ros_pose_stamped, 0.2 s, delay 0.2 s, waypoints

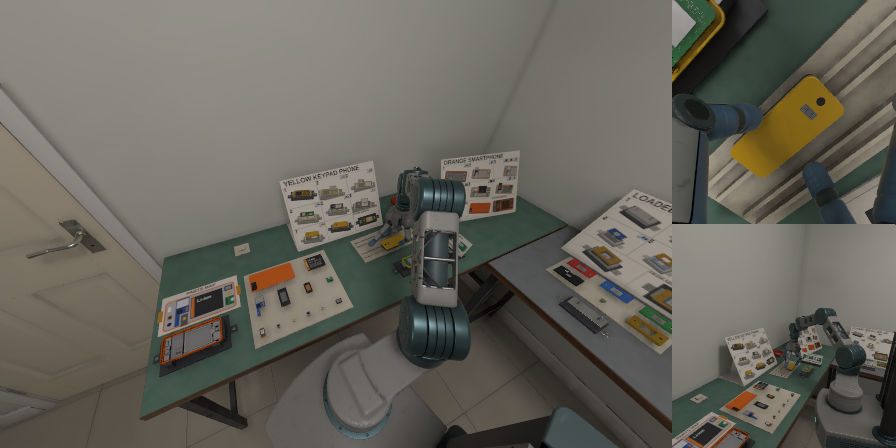R 350 -503 874, 0 0 -100, 98 -22 0, 55, tips 0 -37 158, 124 0 139, 0 37 158, -124 0 139. Base. Camera 4 110 1557, 56 -47 -68, -64 -77 0
pose: {position: {x: 0.3497, y: -0.5025, z: 0.8741}, orientation: {x: 0.782, y: 0.624, z: 0.000, w: 0.003}}
gripper: {position: 0.0553}
thumb: {thumb_x: 0.0000, thumb_y: -0.0373, thumb_z: 0.1579}
index: {index_x: 0.1236, index_y: 0.0000, index_z: 0.1386}
middle: {middle_x: 0.0000, middle_y: 0.0370, middle_z: 0.1576}
ring: {ring_x: -0.1236, ring_y: 0.0000, ring_z: 0.1385}
base: {forward: 0.0000, left: 0.0000, turn_left: 0.000}

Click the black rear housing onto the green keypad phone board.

pose: {position: {x: 0.3492, y: -0.5023, z: 0.8502}, orientation: {x: 0.782, y: 0.624, z: 0.000, w: 0.002}}
gripper: {position: 0.0547}
thumb: {thumb_x: 0.0000, thumb_y: -0.0374, thumb_z: 0.1578}
middle: {middle_x: 0.0000, middle_y: 0.0371, middle_z: 0.1575}
ring: {ring_x: -0.1240, ring_y: 0.0000, ring_z: 0.1383}
base: {forward: 0.0001, left: 0.0000, turn_left: -0.001}
